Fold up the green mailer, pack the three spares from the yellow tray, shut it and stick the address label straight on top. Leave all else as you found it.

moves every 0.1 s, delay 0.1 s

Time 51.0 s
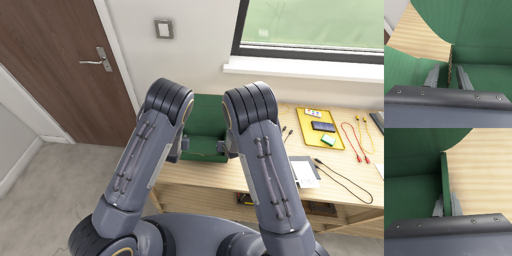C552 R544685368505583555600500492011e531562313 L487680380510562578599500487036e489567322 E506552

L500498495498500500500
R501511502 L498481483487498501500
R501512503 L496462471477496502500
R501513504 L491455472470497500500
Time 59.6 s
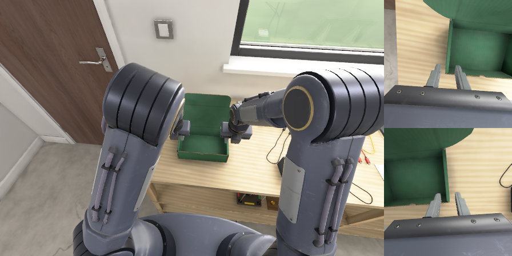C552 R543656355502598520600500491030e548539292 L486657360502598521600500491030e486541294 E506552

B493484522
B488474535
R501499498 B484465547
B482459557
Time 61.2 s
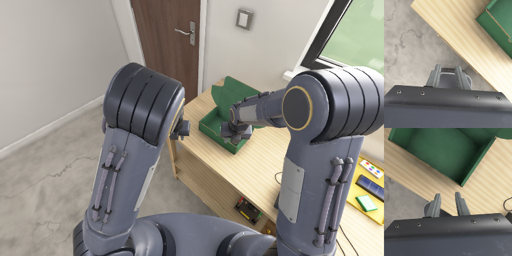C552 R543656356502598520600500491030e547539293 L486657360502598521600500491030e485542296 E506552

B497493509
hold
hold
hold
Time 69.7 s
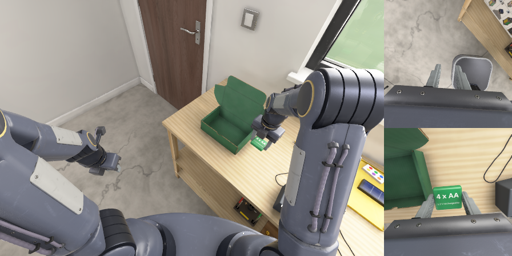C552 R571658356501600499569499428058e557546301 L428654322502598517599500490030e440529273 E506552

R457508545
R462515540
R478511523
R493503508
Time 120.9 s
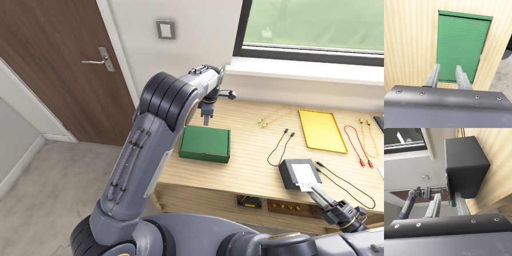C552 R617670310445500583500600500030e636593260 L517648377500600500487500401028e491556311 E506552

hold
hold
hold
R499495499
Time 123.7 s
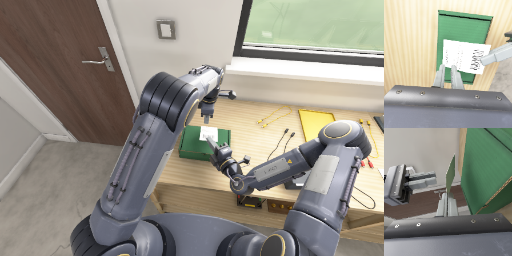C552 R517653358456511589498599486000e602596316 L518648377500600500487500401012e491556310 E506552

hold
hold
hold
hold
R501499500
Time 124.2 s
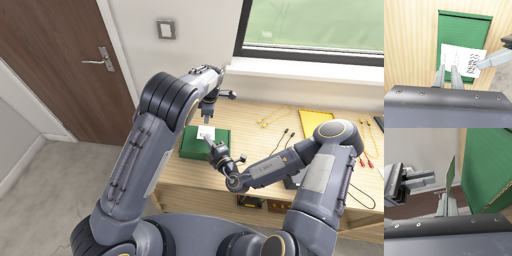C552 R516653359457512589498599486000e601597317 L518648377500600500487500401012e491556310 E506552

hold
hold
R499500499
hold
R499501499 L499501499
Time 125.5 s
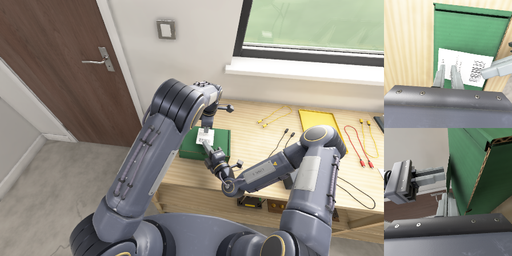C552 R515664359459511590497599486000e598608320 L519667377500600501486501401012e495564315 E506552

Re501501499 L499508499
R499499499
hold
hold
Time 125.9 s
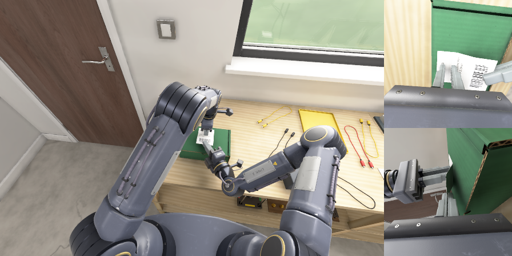C552 R515664360459512590498599486000e598608320 L519670377500600501486501401013e496566316 E506552

R499498499500500500514
hold
hold
hold
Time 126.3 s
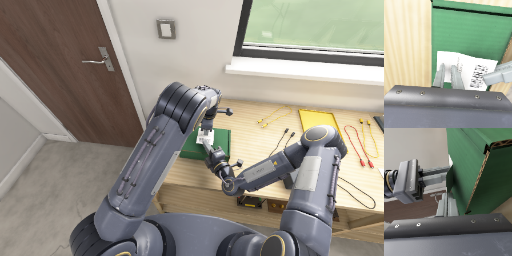C552 R515664360459512590498599486000e598607320 L519670377500600501486501401013e496566316 E506552

hold
R500500501
R500500499
R499500493
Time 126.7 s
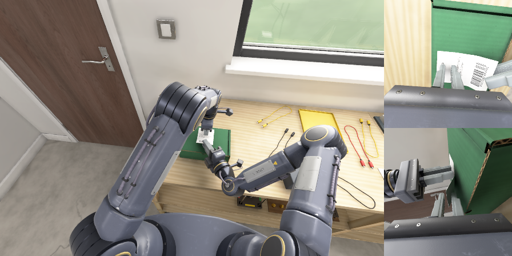C552 R515664360459512590498599486014e598607320 L519670377500600501486501401012e496566316 E506552

R498500487
R497499480e499511500
R500498477 L499502499
R522491482 L498497497
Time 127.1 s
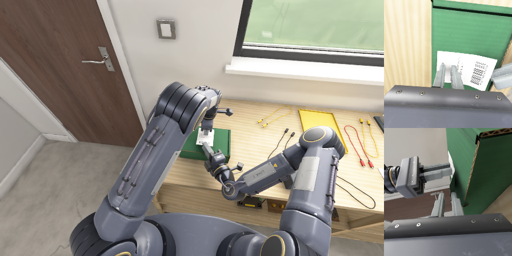C552 R515664356459512590498599486014e598610320 L519670377500600502486502401012e496566316 E506552

R545483488 L498491493
R556478490e543454459 L497490483
R557475490e539449451 L496494475
R557474491 L497504479
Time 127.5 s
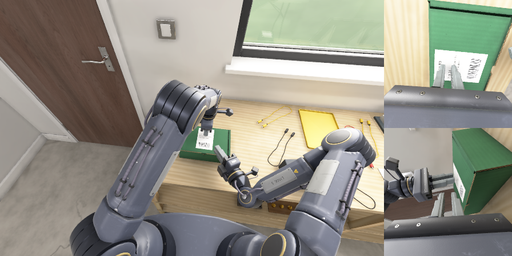C552 R530658348459512590498599486014e610599310 L518668373500600501486501401012e495563313 E506552

R552476492 L498512490
R532486495 L498510497
R510495498 L498502499
L498496497
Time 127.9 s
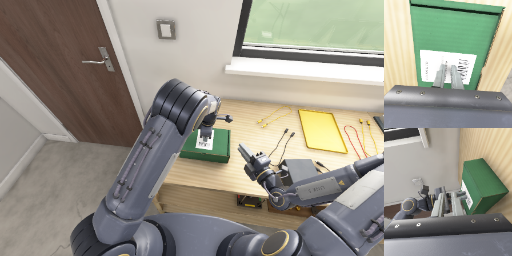C552 R550649346459512590498599486014e619578291 L517671369500600502486502401012e495561312 E506552

L498491493
L497490483
L495495474
L496505480
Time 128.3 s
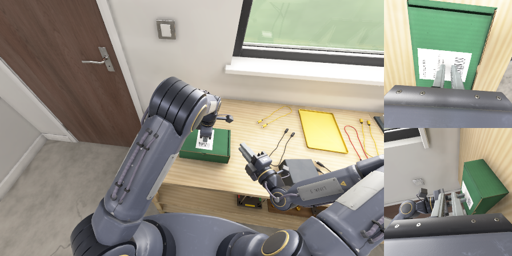C552 R551649346459512590498599486014e619577290 L517669365500600501486501401012e495558309 E506552

L498512491
L499510497
L499502499
L499495499
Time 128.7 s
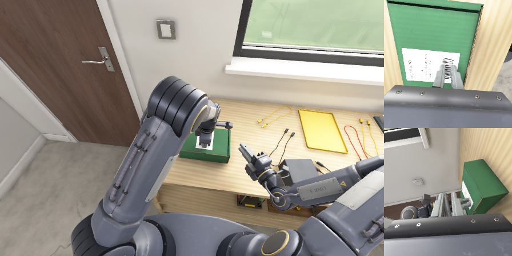C552 R551649346459512590498599486014e619578290 L516671360500600502486501401012e495556308 E506552

L499488499e500495495
L499489499e500495495
L499495498e500499498
Le500501500
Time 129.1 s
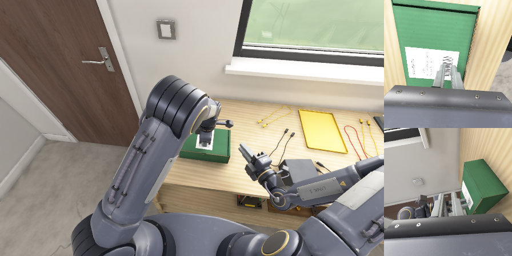C552 R551649346459512590498599486014e619578290 L516668360500600502486502401012e495555306 E506552

hold
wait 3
R498499499
hold
hold
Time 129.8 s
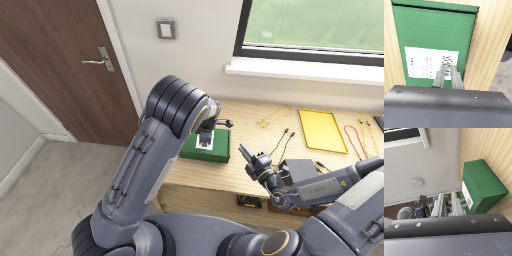C552 R551649346459512590498599486014e619578290 L516668360500600501486501401012e495555306 E506552

hold
R499499499500500500536 L495476500499500500538
L487455500
L471454501
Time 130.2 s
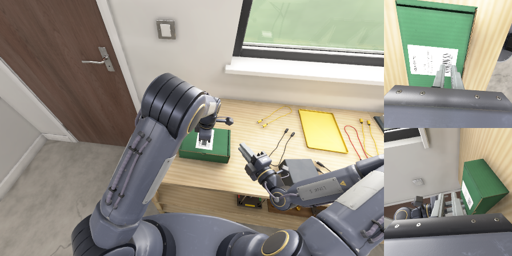C552 R551649346459512590498599486014e619578290 L515661360500600501486501401013e493553305 E506552

L456469501499500500500e471480492
R499500499 L446476503e468482495
L448481502e470485496
L466488500
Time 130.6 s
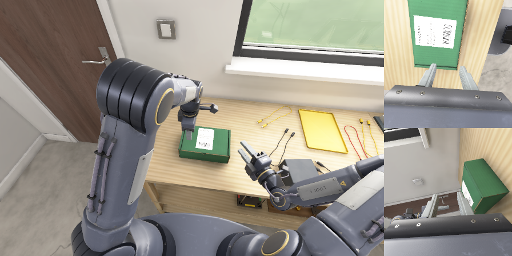C552 R551649346459512590498599486047e619578290 L496648361500600500486500401050e481543301 E506552

L488496499
hold
hold
hold
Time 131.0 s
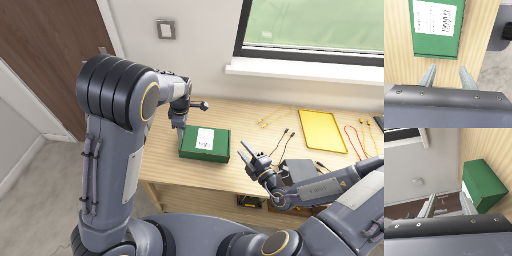C552 R551649346459512590498599486050e619578290 L491646361500600500486500401050e476541300 E506552

hold
hold
hold
hold
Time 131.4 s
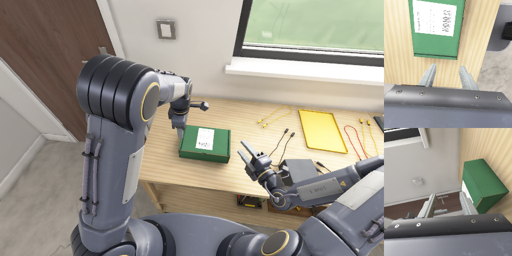C552 R551649346459512590498599486050e619578290 L491646361500600500486500401050e476541300 E506552

hold
hold
hold
hold
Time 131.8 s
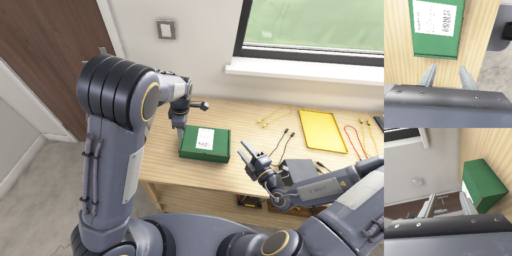C552 R551649346459512590498599486050e619578290 L491647361500600500486500401050e476541300 E506552

done
